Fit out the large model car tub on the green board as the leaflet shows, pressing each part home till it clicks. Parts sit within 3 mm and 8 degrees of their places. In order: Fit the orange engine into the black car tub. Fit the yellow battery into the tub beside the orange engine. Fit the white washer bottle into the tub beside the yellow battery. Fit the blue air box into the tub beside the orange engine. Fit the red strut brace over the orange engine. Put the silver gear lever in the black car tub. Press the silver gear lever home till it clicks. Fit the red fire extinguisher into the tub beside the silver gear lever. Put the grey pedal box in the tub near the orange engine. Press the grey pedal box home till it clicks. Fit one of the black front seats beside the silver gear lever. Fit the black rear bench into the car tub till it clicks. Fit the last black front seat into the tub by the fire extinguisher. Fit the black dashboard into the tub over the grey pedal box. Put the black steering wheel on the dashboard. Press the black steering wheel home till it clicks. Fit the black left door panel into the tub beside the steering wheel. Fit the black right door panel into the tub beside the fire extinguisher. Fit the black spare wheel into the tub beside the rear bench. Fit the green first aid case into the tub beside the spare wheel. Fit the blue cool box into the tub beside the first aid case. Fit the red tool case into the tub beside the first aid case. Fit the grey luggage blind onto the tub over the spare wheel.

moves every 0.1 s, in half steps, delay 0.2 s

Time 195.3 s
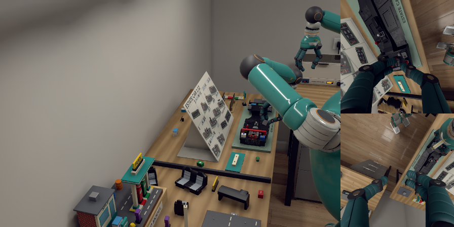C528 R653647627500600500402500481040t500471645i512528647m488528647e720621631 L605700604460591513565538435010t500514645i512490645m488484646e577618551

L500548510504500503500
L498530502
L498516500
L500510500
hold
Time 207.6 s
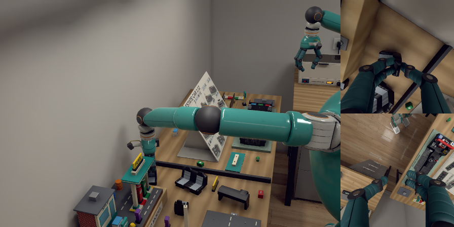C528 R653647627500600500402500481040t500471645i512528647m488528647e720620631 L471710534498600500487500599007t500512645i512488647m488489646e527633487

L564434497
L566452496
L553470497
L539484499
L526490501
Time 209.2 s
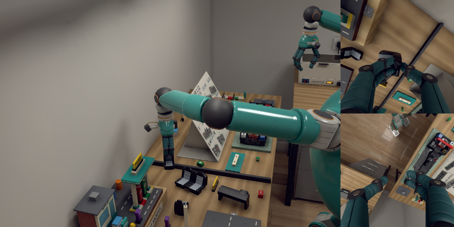C528 R651646631500600500402500478040t500471645i512528647m488528647e718620637 L490692532499600500484500599007t500512645i512488647m488489646e533621472

B514474528
B515471531
B516469534
B518467536
B519465538
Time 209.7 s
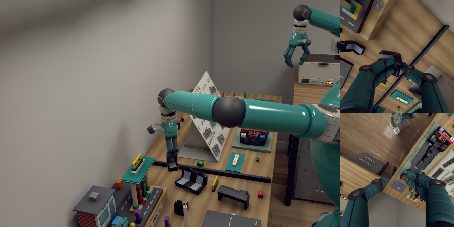C528 R642647645500600500405500467040t500471645i512528647m488528647e709620658 L493692529498600500473500596007t500512645i512488647m488489646e543621474

B520464540
B520463541
B520463541
B520463540
B520464539
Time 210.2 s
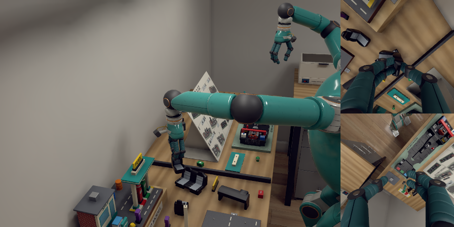C528 R629647661500600500412500453040t500471645i512528647m488528647e692620685 L499692524499600500459500591007t500512645i512488647m488489646e556621478

B519466538
B518468536
B517470533
B515472530
B513475527
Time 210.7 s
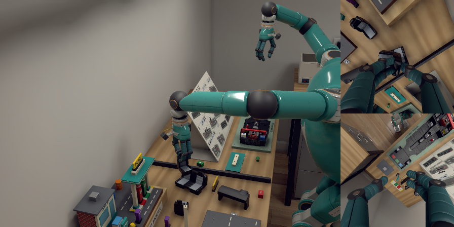C528 R613647675500600500419500441040t500471645i512528647m488528647e673620707 L504692521499600499446500584007t500512645i512488647m488489646e567621483

B511478524
B509482519
B507487515
B505491510
B503495506
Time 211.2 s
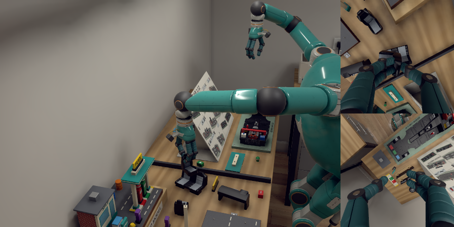C528 R604647682500600500424500435040t500471645i512528647m488528647e660620719 L508692520499600499440500580007t500512645i512488647m488489646e574621487

L500500498
hold
hold
hold
hold
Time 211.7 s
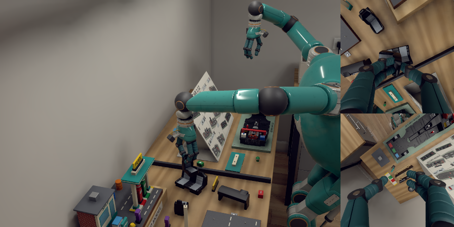C528 R602646683500600500425500434040t500471645i512528647m488528647e659620720 L508692519499600499439500579007t500512645i512488647m488489646e575621487

hold
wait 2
L500486500
L502470502
L514460515500504500500
L529462532500508500500
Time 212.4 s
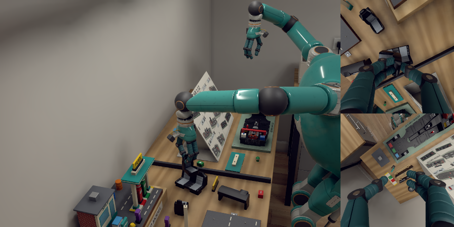C528 R602647683500600500425500434040t500471645i512528647m488528647e659620720 L508690519499600499439500579007t500512645i512488647m488489646e575621487

L549478556500512500500
L566496575498516500500
L576504585498518500500
L581506590500520500500e498484512
L583508592500522498500i500522489m500518491
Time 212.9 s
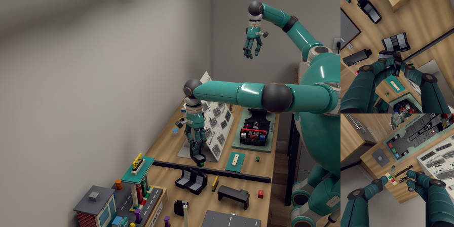C528 R602647683500600500425500434040t500471645i512528647m488528647e659620720 L520685533498600498447500585007t500512645i512488647m488489646e577617486

L583508592500522498500
L583508592498520498500
L581506592498520498500
L581506592500520498500e474484554
L581508590500520498500e474478564
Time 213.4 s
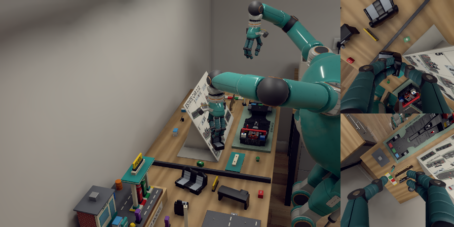C528 R602647683500600500425500434040t500471645i512528647m488528647e659620720 L543687558498600497465502594007t500512645i512488646m488489646e573614494

L583508590500520500500e474478575
L583508592500520500500
L581506592500520498500
L581504592498520498500
L581508590498522498500e488488612
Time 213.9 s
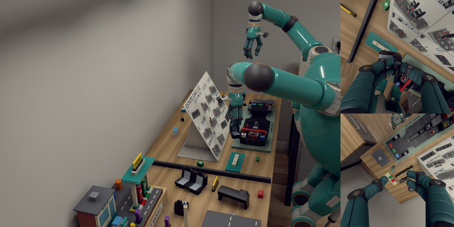C528 R602647683500600500425500434040t500471645i512528647m488528647e659620720 L566689583498600497484502599007t500512645i512488646m488489646e566609516

L581508592500522498500
L581506592500520500500
L581508590500520500500
L581506592500520498500e520500611
L579508592500520498500e531502611
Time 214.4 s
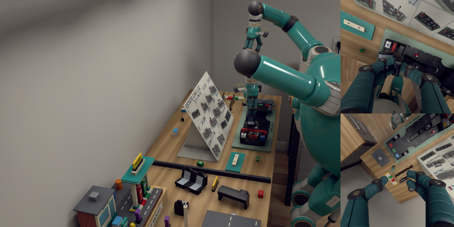C528 R602647683500600500425500434040t500471645i512528647m488528647e659620720 L588691608498600496504504600007t500512645i512488646m488489646e566607548

L574516585500518500500
L564526571500516500500
L539542544500510498500
L515554517
L502546502
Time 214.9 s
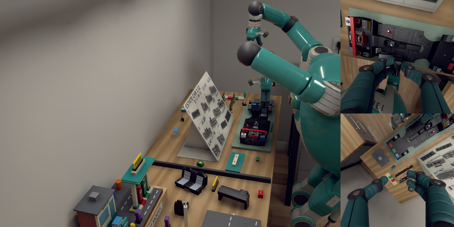C528 R602646683500600500425500434040t500471645i512528647m488528647e659620720 L608695630498600495520505598007t500512645i512488646m488489646e574612573

L500528500502500500500
L500516500
L500508500
hold
hold
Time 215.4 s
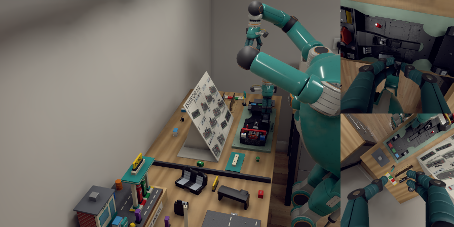C528 R602646683500600500425500434040t500471645i512528647m488528647e659620720 L609705631498600496521504598007t500512645i512488646m488489646e574616576

L500500500
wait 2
L494512501
L490524500
L492524501
L496520501
L500514502
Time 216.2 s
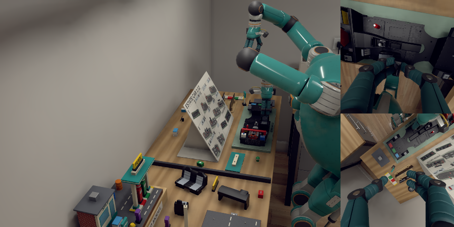C528 R602647683500600500425500434040t500471645i512528647m488528647e659620720 L608708631498600496521504598007t500512645i512488646m488489646e573619576

hold
L500502500
hold
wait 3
L500508500
L500516500
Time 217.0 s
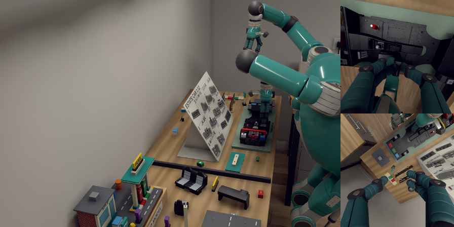C528 R602647683500600500425500434040t500471645i512528647m488528647e659620720 L607710631498600496521504598007t500512645i512488646m488489646e573620577

L500522498
L500526498t500475486i500521490
hold
hold
hold
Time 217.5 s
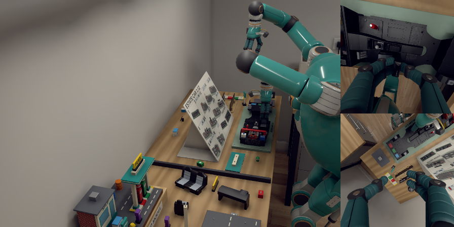C528 R602647683500600500425500434040t500471645i512528647m488528647e659620720 L608711631497600496521504598006t500511644i512487646m488488645e573620577

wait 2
L498512498
L498504498t500482491i500517494m500514495
L498502498t500494497i500506498m500505498
L500502498t500501500i500499500m500499500
Lt500502500i500498500m500498500
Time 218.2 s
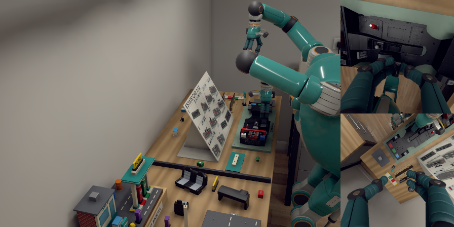C528 R602647683500600500425500434040t500471645i512528647m488528647e659620720 L608711631498600496521505598007t500511644i512487646m488488645e573620577

L500502498500500500500t500502500i500497500m500497500
Lt500503500i500496500m500496500
Lt500509500i500492500m500490501
Lt500511501m500489501
Lt500508501m500493501
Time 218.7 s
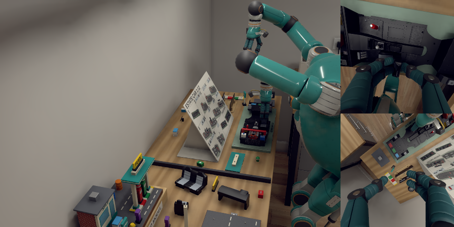C528 R602646683500600500425500434040t500471645i512528647m488528647e659620720 L608711631498600496521505598015t500516645i512483646m488484646e573620577

Lt500503500m500498500
hold
Lt500499500
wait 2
L500484502e505482497
L498464502t500505500i500495500m500495500e505476493
L498442498t500514500i500487500m500487500e505466485
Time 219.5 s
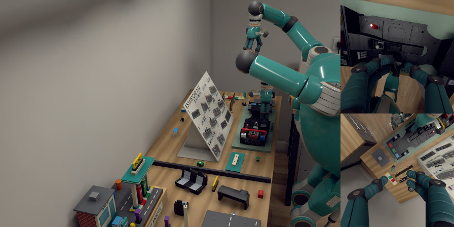C528 R602646683500600500425500434040t500471645i512528647m488528647e659620720 L608711631498600496521504598030t500524645i512477646m488477646e574619577

L494432491500498500500t500521500i500479500m500479500
L473444460500490500500t500526500i500474500m500474500
L450466428500482500500t500527500i500472500m500472500
L436486407500476500500t500525500i500473500m500473500
L430498402502472500500t500516500i500481500m500481500
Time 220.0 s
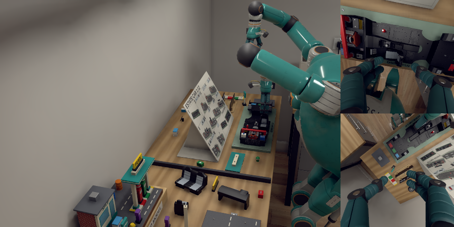C528 R602647683500600500425500434040t500471645i512528647m488528647e659620720 L603696625498600496516504599075t500547646i512454647m488454647e570609564

L429502400502472500500t500512499e479492382
L431502400500474500500
L431500400500474502500t500503500
L429502400500472502500
L429502400500472500500e515508385
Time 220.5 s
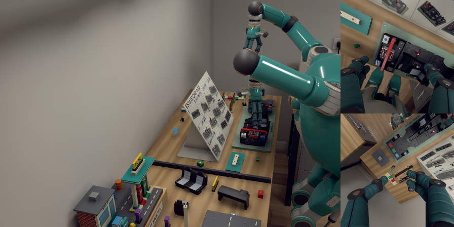C528 R602647683500600500425500434040t500471645i512528647m488528647e659620720 L584695599498600498491502600122t500570645i512431647m488431647e564608531

L429502400500474500500e525508387
L428502402500474500500
L428504404500474500500
L424500405500474502500
L419500406500472502500e537514430
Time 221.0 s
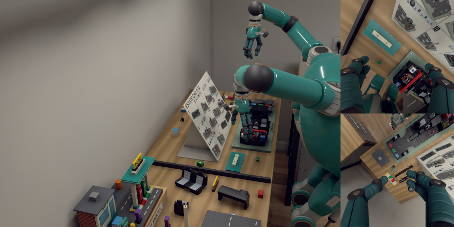C528 R602647683500600500425500434040t500471645i512528647m488528647e659620720 L564696571499600498466501594122t500571646i512431647m488431647e571612500

L417502410500472502500e533514443
L416502414500474500500e526514456
L412502415500474500500
L409502418500472502500
L406502422500472502500
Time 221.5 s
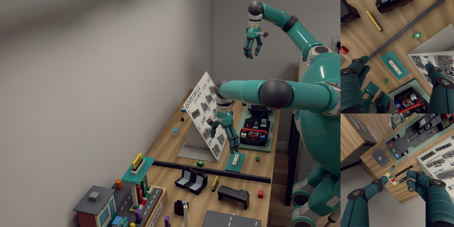C528 R602646683500600500425500434040t500471645i512528647m488528647e659620720 L542696546499600499443501582122t500571646i512431647m488431647e578617485

L404502426500474500500
L407502430500476500500
L416506436500478502500e480510519
L439524454500482502500e483512517
L464538473500488502500e485514514
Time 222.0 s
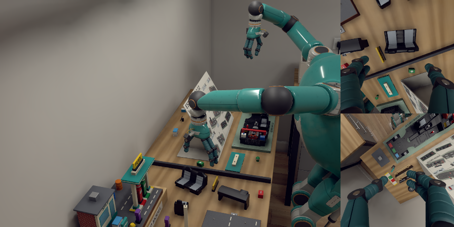C528 R602647683500600500425500434040t500471645i512528647m488528647e659620720 L516697525500600499425501566122t500571646i512431647m488431647e576621486

L484538487
L494526497
L500514502
L502508500
L502504500
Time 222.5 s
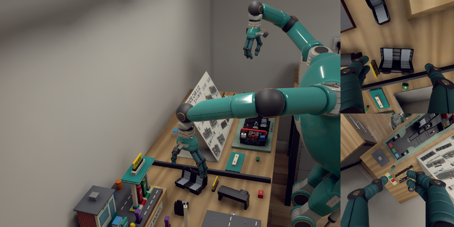C528 R602646683500600500425500434040t500471645i512528647m488528647e659620720 L509705520499600499420500560122t500571646i512431647m488431647e573624489

L500502500
hold
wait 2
L500514498502500500500t500502500i500498500m500498500
L501530496
L500544498t500501500
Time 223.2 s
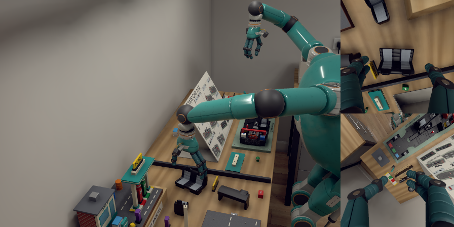C528 R602646683500600500425500434040t500471645i512528647m488528647e659620720 L509706520499600499420500560122t500571646i512431647m488431647e573625488

L500552500
L500554500
L500550500
L500536500
L500522500
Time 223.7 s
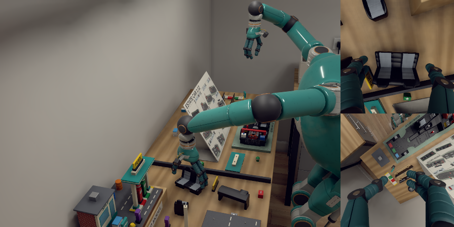C528 R602647683500600500425500434040t500471645i512528647m488528647e659620720 L509719520499600500420500560126t500572646i512429647m488429647e570630490

L500510500
L500506500
L500504500
hold
hold
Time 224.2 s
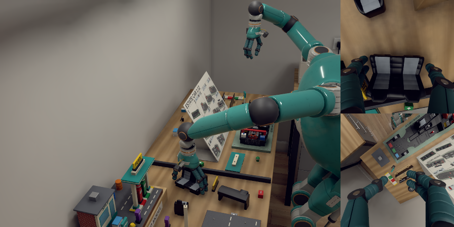C528 R602646683500600500425500434040t500471645i512528647m488528647e659620720 L509723520499600500420499560126t500572646i512429647m488429647e569632490

Lt500495500i500504500m500504500
hold
Lt500495500i500504500m500504500
Lt500497500i500504500m500504500
Lt500498500i500504500m500504500
Lt500498500i500504500m500504500
Lt500498500i500504500m500504500
Lt500497500i500504500m500504500
Lt500499500
Lt500496501
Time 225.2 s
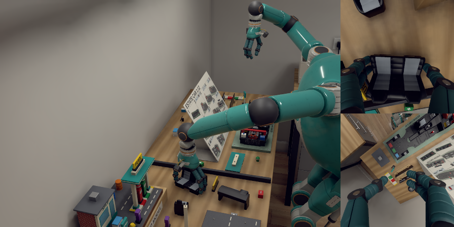C528 R602647683500600500425500434040t500471645i512528647m488528647e659620720 L509723520499600500420499560109t500565646i512438647m488438647e569632490

Lt500484503i500511502m500511502
Lt500472502i500519502m500519502
Lt500469501i500523502m500522502
Lt500469500i500524501m500524501
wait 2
L500486500
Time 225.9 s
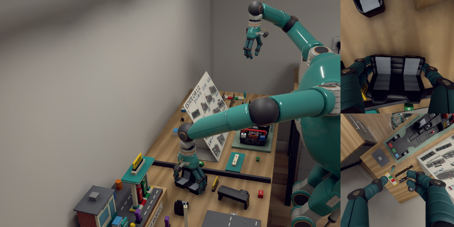C528 R602647683500600500425500434040t500471645i512528647m488528647e659620720 L509723520499600500420499560105t500562646i512440647m488440647e570632490

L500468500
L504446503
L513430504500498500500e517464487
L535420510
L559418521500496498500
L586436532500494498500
